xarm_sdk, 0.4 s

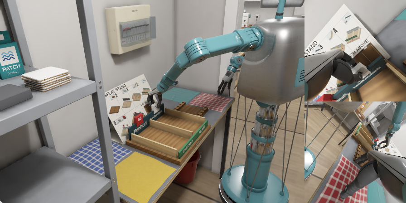R 311 46 110, 14 3 -99, -24 97 0, 96, tips 15 -12 123, 21 106 124, 4 106 125. L 363 587 124, 0 0 -100, -90 -43 0, 19, tips 15 -29 124, 21 -63 126, 4 -63 125. Base. Camera -732 1231 742, 79 -45 -42, -51 -86 -4
right.set_servo_cartesian([310.8, 46.0, 110.3, -179.9, 8.0, -166.0])
right.set_gripper_position(850)
right.move_thumb(15.0, -12.0, 123.1)
right.move_index(21.2, 105.6, 124.2)
right.move_middle(4.0, 106.3, 125.3)
left.set_servo_cartesian([362.9, 586.9, 124.4, -179.9, 0.0, -64.3])
left.set_gripper_position(166)
left.move_thumb(14.6, -29.1, 124.4)
left.move_index(20.6, -62.5, 125.6)
left.move_middle(3.8, -63.1, 125.2)
base.move(0.0, 0.0, 0.0)

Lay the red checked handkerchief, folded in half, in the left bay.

left.set_servo_cartesian([362.9, 586.9, 124.3, -179.9, 0.0, -64.3])
left.set_gripper_position(381)
left.move_thumb(14.6, -17.8, 124.4)
left.move_index(20.6, -75.4, 125.6)
left.move_middle(3.8, -75.4, 125.2)
base.move(0.0, 0.2, 0.0)
